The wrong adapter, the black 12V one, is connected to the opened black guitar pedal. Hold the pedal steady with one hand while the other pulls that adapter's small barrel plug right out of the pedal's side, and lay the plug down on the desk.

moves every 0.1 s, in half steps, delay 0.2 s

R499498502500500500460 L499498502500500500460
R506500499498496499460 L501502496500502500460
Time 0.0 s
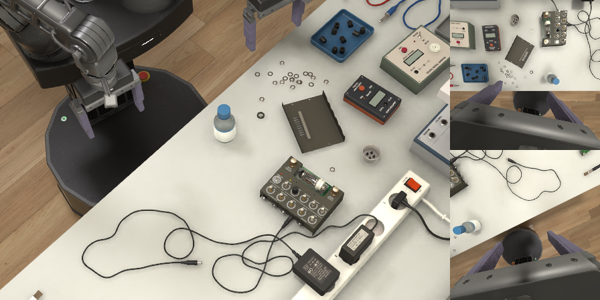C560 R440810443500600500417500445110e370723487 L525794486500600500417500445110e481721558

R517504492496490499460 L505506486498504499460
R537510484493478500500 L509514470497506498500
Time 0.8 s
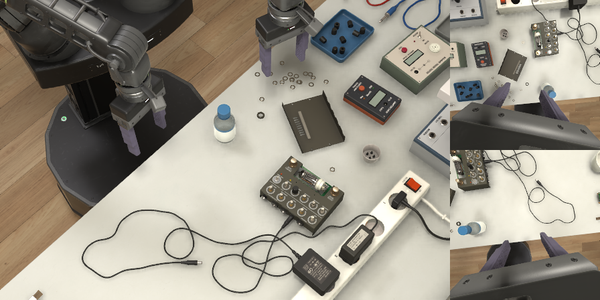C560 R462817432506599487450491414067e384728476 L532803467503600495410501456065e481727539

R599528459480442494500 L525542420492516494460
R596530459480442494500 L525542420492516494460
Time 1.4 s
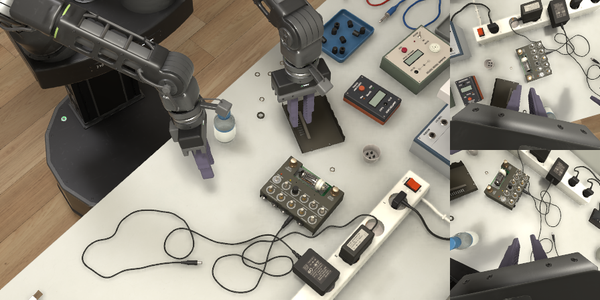C560 R497829417526593475516470406028e402741465 L542820438507599485403503475006e488743519

R591538463480444494500 L523552428492516494500
R583540467482448495500 L519552438492514494500
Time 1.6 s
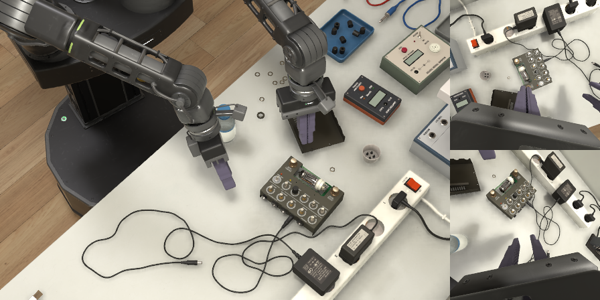C560 R508833413532591474535463414028e408748462 L544825430508598483402504481000e491751513

R574538470482452495500 L516550448493512493500
R560536476485458494500 L513546460493512495500
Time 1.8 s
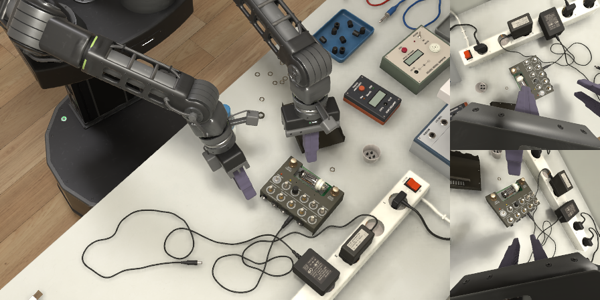C560 R514837410537590475547459422028e413756458 L546830424508598481401505485000e494760509

R547534481487466494500 L509542472495510497500
R531528487491476496500 L504534483495506497500
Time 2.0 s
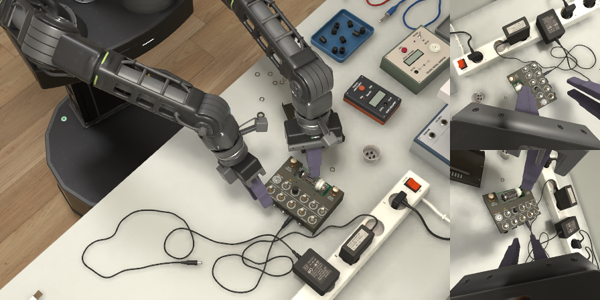C560 R522841407542588477559454433028e417763456 L547836420509597478401507489000e496767506

R517518492494484498500 L500522493497504498500
R507508497497492498500 L498508499
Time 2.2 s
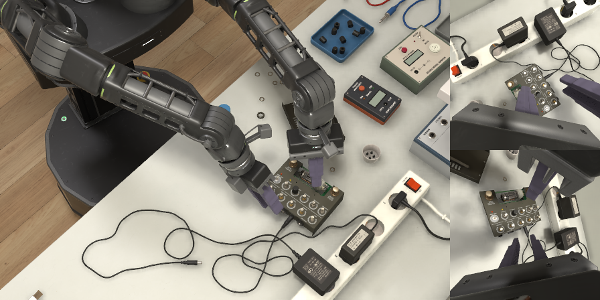C560 R525845406545587478564452441028e419768455 L548840417510597477401508491000e496770505

L499502502
R499498502498500499500
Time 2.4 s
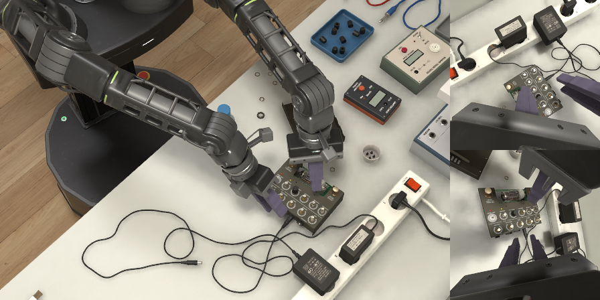C560 R527846405546586479566451443028e419770455 L548841417510597476401508492000e497771505

hold
hold
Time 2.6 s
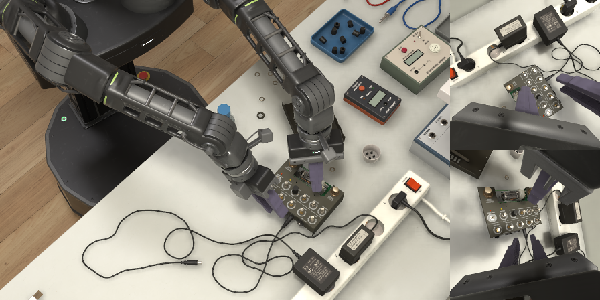C560 R527846405547586479566450444028e419770455 L548841417510597476401508492000e497771505

hold
L497498505
R498496503 L495496507
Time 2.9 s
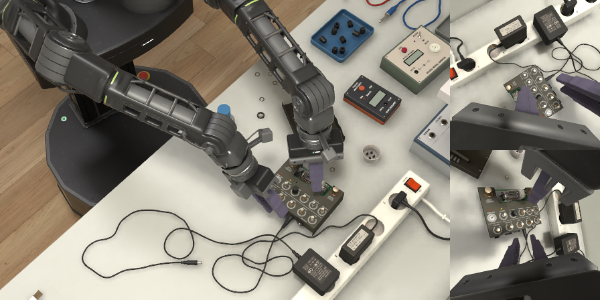C560 R527846405547586478566450444028e419770455 L548841417510597476401508492000e497771505

hold
hold
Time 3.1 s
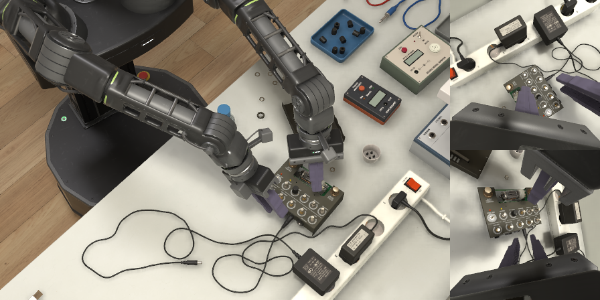C560 R527846405547586478566450444028e419770455 L548841417510597476401508492000e496770505

hold
R501506498 L497510501
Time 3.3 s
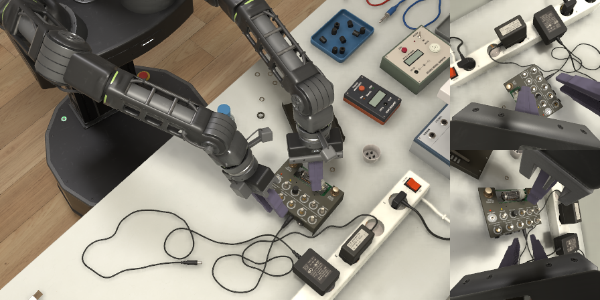C560 R527846405547586478566450444028e419769455 L548841417510597476401508492000e496770506

R507514497 L498522499
R512522496 L500530500
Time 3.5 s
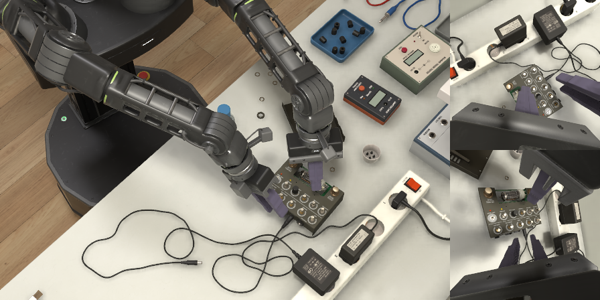C560 R527846405547586478566450444028e420770455 L548841417510597476401508492000e496770505

R515526496500498500500 L500532500498502499500
R515526496 L499530502
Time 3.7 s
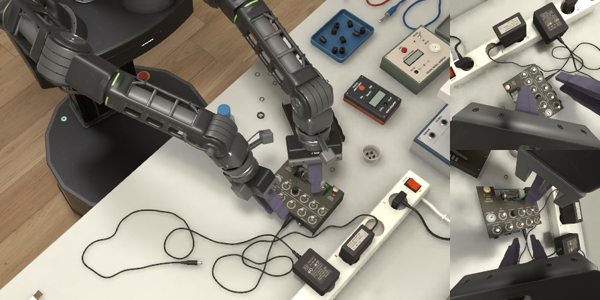C560 R528848405547586479566450444028e421773455 L548844417510597476401508492000e497772505

R513524495 L498524503
R512522496 L495524507
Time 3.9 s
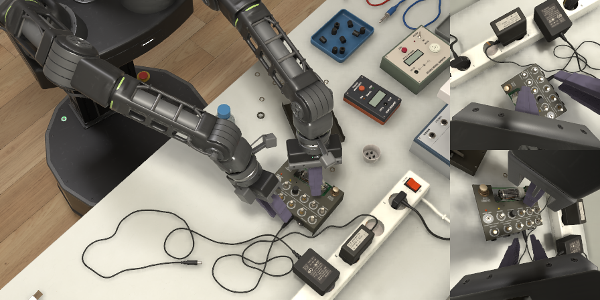C560 R530852404547586479567450444028e424777455 L548849417510597476401508493000e497773505

R509518497498500499472 L496524509
R507512497 L497532512
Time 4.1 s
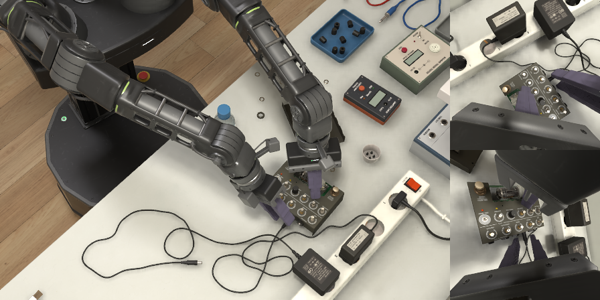C560 R531854403547586479567450444028e426780456 L548851417510596476401508493000e496772505

R504510498 L496544517
L496546517
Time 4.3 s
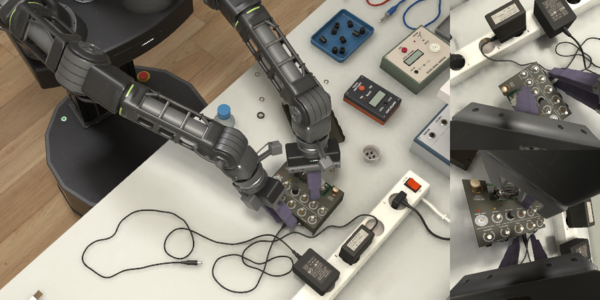C560 R532856403547586479566450445028e427782457 L548851417511596474401509493000e496771505

L496548517
hold
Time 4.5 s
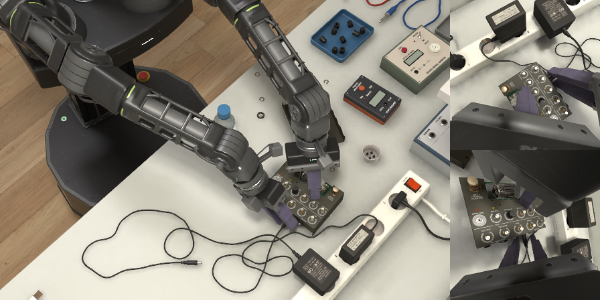C560 R533857403547586479566450445024e428783457 L548851417511596473401509493000e496770505

hold
hold
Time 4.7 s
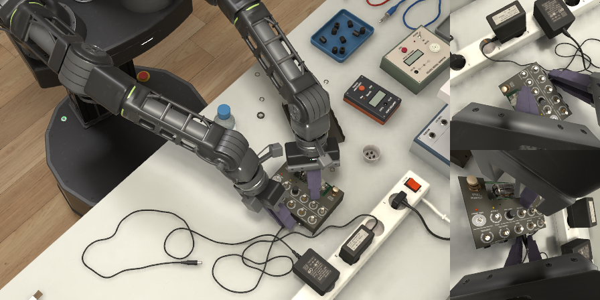C560 R533857402547586479566450445011e428783457 L548851417511596473401509493000e496770505

hold
hold
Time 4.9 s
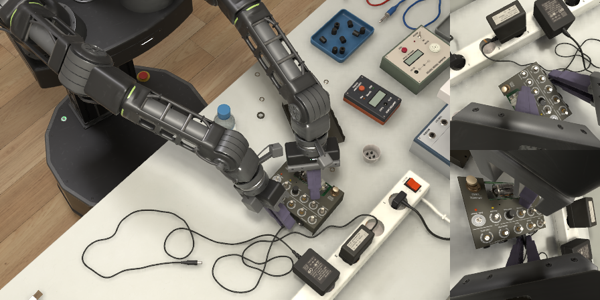C560 R533857402547586479566450444010e428783457 L548851417511596473401509493000e496770505

R496500495
R491500489499502502500
R485500480 L496548519
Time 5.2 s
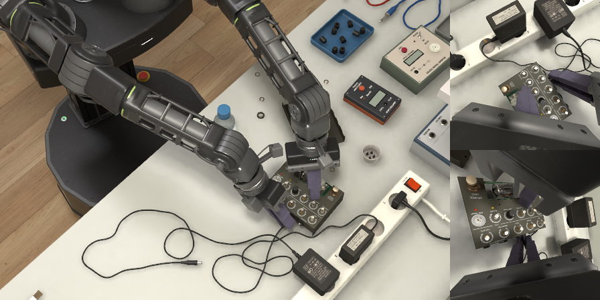C560 R533857402547585479566450445010e428784457 L548851417511596473401509493000e496770505

R477498470497504505500 L498548520
R470498462 L500550522
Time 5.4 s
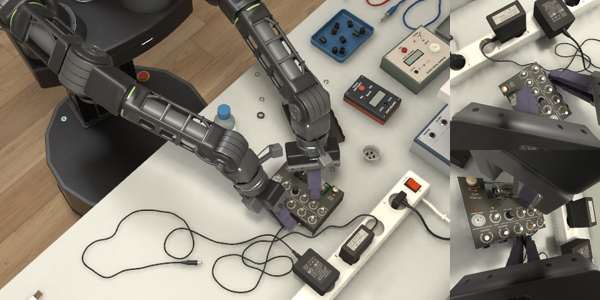C560 R532857402547586480566450444010e428784457 L548851417510595472401508493000e496770506

R469498457492506504500 L509550526e498522489
R470498455 Le498520492
